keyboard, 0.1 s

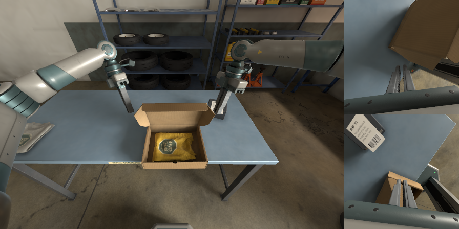R 215 388 454, -17 97 -16, 33 -10 -94, 8. L -200 388 459, 27 89 -36, 57 -45 -69, 9. Base. Head 0 42. Camera 583, 0 67 74, 100 0 0

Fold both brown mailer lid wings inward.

R> f1 s5 k1 e1 l1 x8 L> a1 s6 i1 e3 x3
